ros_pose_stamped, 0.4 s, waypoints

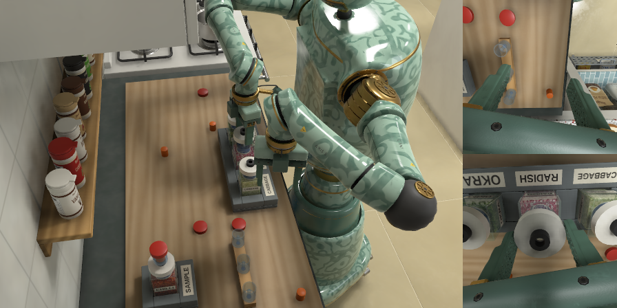R 329 89 165, 0 0 -100, -18 98 0, 58. L 300 342 242, -1 0 -100, -97 24 1, 70. Base. Camera 517 1011 1037, -11 -69 -71, -99 16 0
right_pose: {position: {x: 0.3294, y: 0.0891, z: 0.1645}, orientation: {x: -0.092, y: 0.996, z: -0.001, w: 0.001}}
right_gripper: {position: 0.0582}
left_pose: {position: {x: 0.2998, y: 0.3423, z: 0.2418}, orientation: {x: 0.615, y: -0.789, z: -0.002, w: 0.003}}
left_gripper: {position: 0.0703}
base: {forward: 0.0000, left: 0.0000, turn_left: 0.000}

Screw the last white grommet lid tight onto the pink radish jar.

right_pose: {position: {x: 0.3303, y: 0.0889, z: 0.1474}, orientation: {x: -0.091, y: 0.996, z: -0.001, w: 0.001}}
right_gripper: {position: 0.0538}
left_pose: {position: {x: 0.2999, y: 0.3422, z: 0.2418}, orientation: {x: 0.615, y: -0.789, z: -0.003, w: 0.002}}
base: {forward: 0.0001, left: 0.0001, turn_left: 0.000}
